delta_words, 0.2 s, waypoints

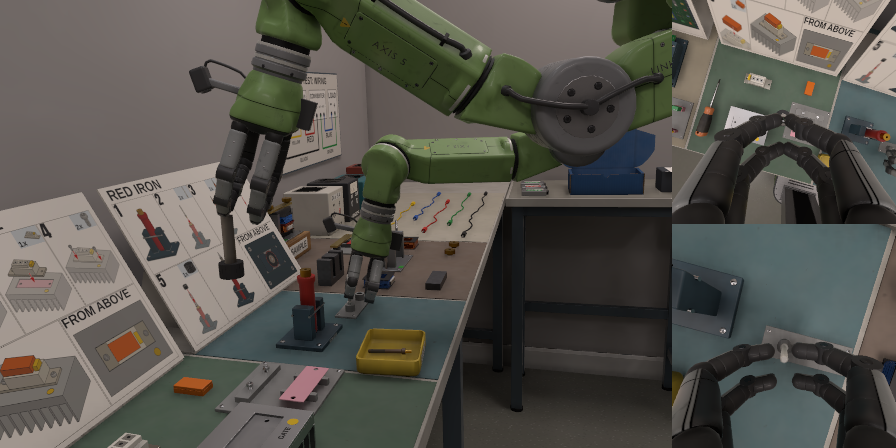R 18 354 1000, -27 96 2, 5 0 100, 16, tips 18 -16 131, 18 16 131, -18 16 130, -18 -16 131. L -112 113 641, -34 94 3, 8 0 100, 1, tips 18 7 147, 18 -9 147, -18 -5 145, -18 5 145. Base. Camera 382, -1 21 98, 100 6 0

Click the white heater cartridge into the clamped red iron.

R down 13 away 1 tipaway 0 close 1t500500500i500500500m500499500r500500500 L right 0 tipaway 0 close 1t500485493i500522489m500518490r500482490 B500500500
